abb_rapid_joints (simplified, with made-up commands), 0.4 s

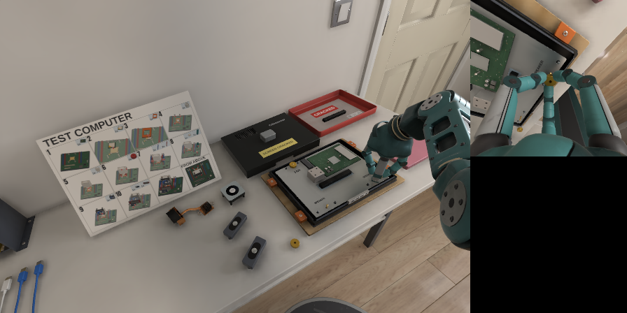R joints 3 -2 91 33 -66 122, 412 38 53, 0 0 -100, -67 -74 0, 14, tips 0 -13 152, 15 9 151, -14 8 152. Torso joints 829. Base. Camera -113 183 559, 65 36 -67, 37 -92 -13
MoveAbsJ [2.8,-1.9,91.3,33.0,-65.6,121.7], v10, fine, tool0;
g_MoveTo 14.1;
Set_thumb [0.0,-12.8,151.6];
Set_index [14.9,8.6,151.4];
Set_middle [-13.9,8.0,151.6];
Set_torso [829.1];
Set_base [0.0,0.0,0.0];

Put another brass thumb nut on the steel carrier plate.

MoveAbsJ [2.9,-1.6,89.0,33.5,-63.8,120.4], v30, fine, tool0;
g_MoveTo 0.0;
Set_thumb [0.0,7.4,140.3];
Set_index [-14.1,-5.4,131.4];
Set_middle [15.1,-4.9,131.6];
Set_base [-0.2,0.0,0.0];
